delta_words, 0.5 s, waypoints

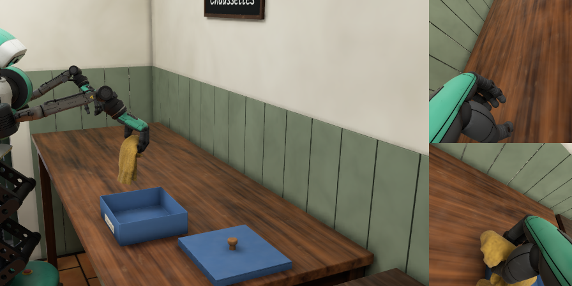R -258 470 1619, -1 100 1, 100 0 9, 4, tips 16 31 125, 22 51 126, 4 50 126, -13 48 122, -27 49 110. L -606 509 2412, 0 100 1, -90 -1 43, 33, tips 15 -23 124, 21 -71 126, 4 -70 125, -13 -71 122, -28 -73 109. Base. Camera 661, 0 27 96, 100 -1 0

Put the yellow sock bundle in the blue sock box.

R right 53 near 73 cw 5 close 4t500502499i500498499m500499499r500500500l500500500 L right 0 open 1t500500500i500500500r500500500l500500500 B500500500
